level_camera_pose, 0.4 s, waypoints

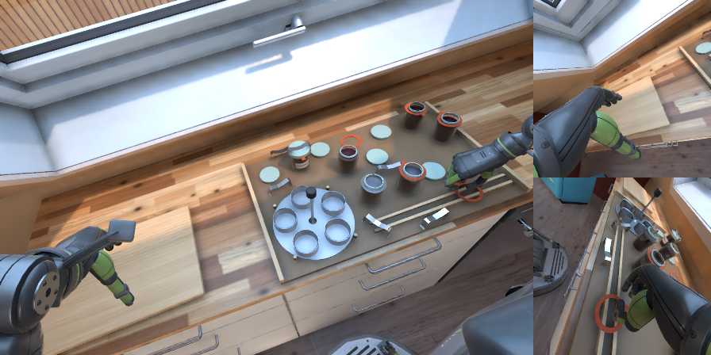R 432 681 446, 0 100 0, -100 0 0, 8, tips 18 31 106, 18 63 108, 6 44 74, -10 40 66, -22 39 60. L -319 414 170, 0 100 0, 53 0 -85, 96, tips 15 12 123, 21 -106 124, 4 -106 125, -13 -107 122, -28 -104 102. Base. Camera 720, -12 77 63, 99 16 0
R608670362500600500400500500008t500500500i500500500m500500500r500500500l500500500 L420603293500600500553500415096t500500500i500500500m500500500r500500500l500500500 B500500500

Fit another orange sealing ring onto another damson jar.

R607676362500600500400500499008 L420603292500600500553500415096
